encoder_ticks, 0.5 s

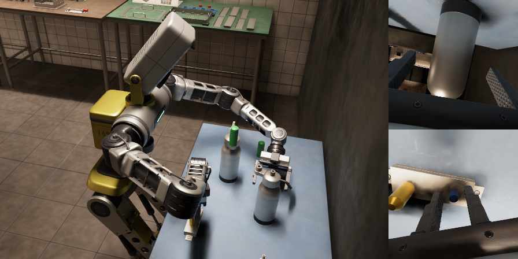R joints 95 35 -120 132 75 -67 73, 281 -116 38, 0 0 -100, -43 90 0, 34. L joints 69 31 -83 67 142 -55 -85, 531 18 110, -3 -91 -42, 100 -3 0, 107. Torso joints 353. Base. Camera 477 -1030 1050, -19 80 -57, 97 25 3
3134,2450,687,3553,2901,1280,2883,34,2836,2400,1104,2812,3660,1427,1085,107,353,0,0,2048

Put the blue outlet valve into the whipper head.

3143,2453,696,3559,2916,1274,2885,0,2836,2400,1104,2812,3660,1427,1084,107,353,0,0,2048
